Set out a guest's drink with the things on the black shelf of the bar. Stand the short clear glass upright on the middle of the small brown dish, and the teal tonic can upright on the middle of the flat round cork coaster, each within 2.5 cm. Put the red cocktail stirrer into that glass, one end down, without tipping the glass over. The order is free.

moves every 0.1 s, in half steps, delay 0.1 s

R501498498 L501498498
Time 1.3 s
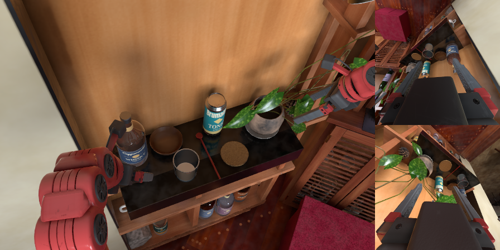C558 R577690381465590526440500420080e619649323 L471691336516591539403508523080e468648265

R501500498 L501502496
R501510498e499510504 L501510496e499512504
R501522496e499524502 L501524496e499526504
R501538496e499542502 L501540496e499542504
R501552496e499554502 L501554498e499554504
R501566498e497564501 L501566498e499562502
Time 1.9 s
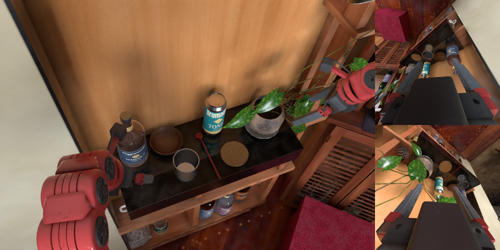C558 R577693381465590526440500420080e619652323 L471694336516591539403508523080e468651265

R501568498e497566501 L501566498e503568503
R499564497e497562501 L500564496e501564503
R500558496e499560502 L500558496e500562504
R501554496e499558502 L499556497e499558504
R501556496e499558504 L501556498e499558504
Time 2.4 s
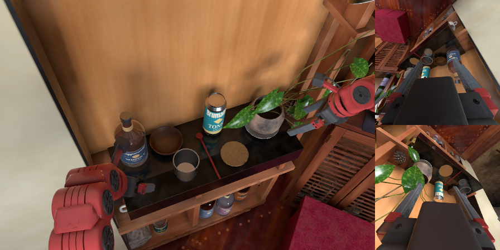C558 R577706381465590526440500420080e619665322 L471707336517591538403508523080e468664265

R501556498e499558504 L501556498e500560504
R501556498e499558504 L501556498e500560504
R501556498e499558504 L501556498e499558504
R501558498e499560502 L501558498e500560504
R499556497e499558504 L501556496e497556501
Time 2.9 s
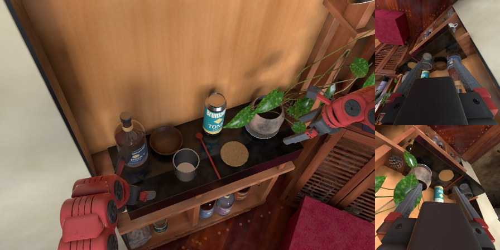C558 R577717381465590526440500420080e619676322 L471719336517591539403508523080e468676265

R501556498e499560502 L500558496e497560501
R501556496e499560504 L501558496e497560501
R501558496e499560504 L501558498e497558501
R500552496e499556504 L501552498e497554503
R501542498e498548506 L501540498e496546505
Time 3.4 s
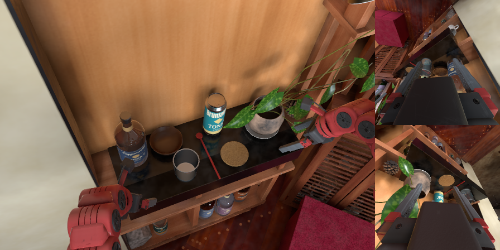C558 R577729381465590526440500420080e619688323 L471730336517591539403508523080e468687265

R501526498 L501526498e498534506
hold
hold
hold
hold
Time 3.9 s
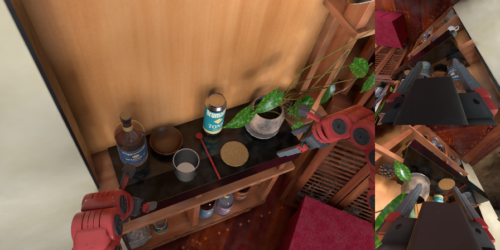C558 R577735381465590526440500420080e619694323 L471736336516591539403508523080e468693265

R500500496501496498500 L504498501501508503500
R496500492501492498500 L506498507500518504500
R493500485501486496500e502490501 L510498512503530510500
R491500479500482496500e504484501 L513500516504538512500
R490500475498478493500e506474502 L515500518506544517500
R488500470496476492500e500478506 L519500518507548520500
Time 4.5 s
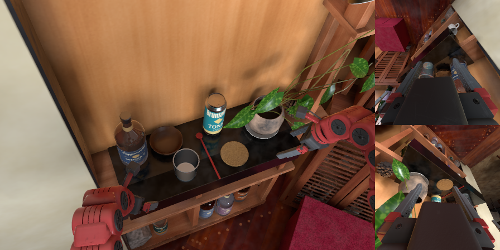C558 R576735379465591524446501416080e620692323 L473736338518591537407503538080e468692268

R485502471498472493500e496484505 L521500518511548521500
R483504477500472494500 L521500518513548522500
R481506482502470494500 L521502518513548522500
R477504487505470493500 L521502518512548524500
R477504493508470495500 L521504518512546524500
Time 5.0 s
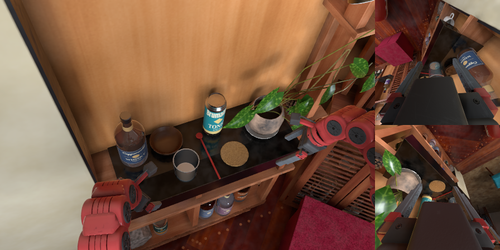C558 R573736375466592517463503407080e618690323 L477737342517591538425487565080e470690270

R475504499511472493500 L520504520512546524500
R475506504515472495500e488498504 L520504520512546524500e522516517
R474506507515474495500e480508503 L519504524514546525500e521514518
R474506512517474496500 L520506527514546525500e521516518
R474506514517476496500 L520508527514546525500e523520517
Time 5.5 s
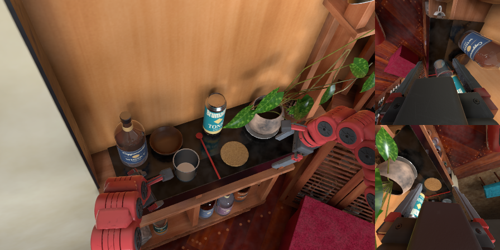C558 R568738376466593518481512402080e615691323 L481738347514590540453471583080e474692273

R475506516518476496500 L519506529515544527500e526520516
R477508517519476494500 L519506529515544527500e529528519
R477508517519476494500e480510501 L518506530515542527500e538540525
R477508517519476494500e478512500 L518508530517542530500e545548528
R476508519519476494500e477520500 L520508533517542530500e555554529
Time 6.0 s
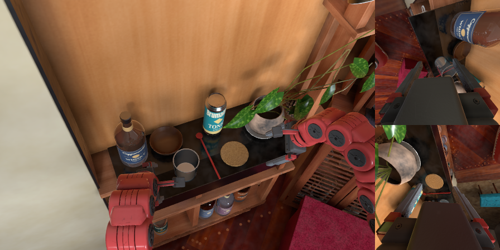C558 R564739379466591522497523403080e612691323 L484739352512589545482458589080e479696275

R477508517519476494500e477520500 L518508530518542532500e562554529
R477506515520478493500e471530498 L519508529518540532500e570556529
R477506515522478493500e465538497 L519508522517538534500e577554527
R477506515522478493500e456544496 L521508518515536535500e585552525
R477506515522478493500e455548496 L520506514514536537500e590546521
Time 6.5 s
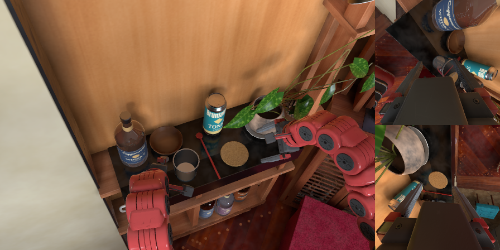C558 R559741383466590529513535407080e607696323 L487741359507585552517447583080e491707280

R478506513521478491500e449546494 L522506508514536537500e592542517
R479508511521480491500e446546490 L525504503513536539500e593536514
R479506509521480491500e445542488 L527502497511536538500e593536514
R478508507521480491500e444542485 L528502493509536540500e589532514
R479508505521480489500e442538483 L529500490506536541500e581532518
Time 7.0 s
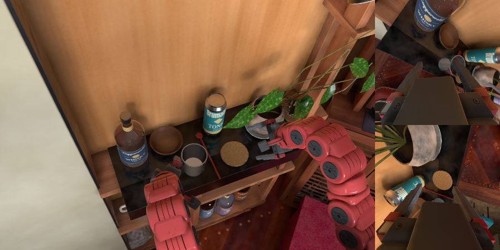C558 R554743386466586537530547417080e596706320 L492742361500580560552449568080e513716284

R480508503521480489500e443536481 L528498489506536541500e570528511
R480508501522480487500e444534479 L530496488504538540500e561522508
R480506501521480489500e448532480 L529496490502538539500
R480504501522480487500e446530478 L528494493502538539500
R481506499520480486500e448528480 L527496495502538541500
